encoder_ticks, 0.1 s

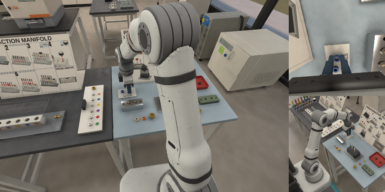R joints -17 26 104 -1 50 -75, 553 148 875, 0 -1 -100, -100 -4 0, 18. Torso joints 393. Camera 3 139 1423, 67 -9 -74, -14 -99 0
1855,2340,3235,2040,2619,1198,18,393

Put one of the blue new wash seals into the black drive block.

1867,2299,3230,2041,2664,1185,13,393
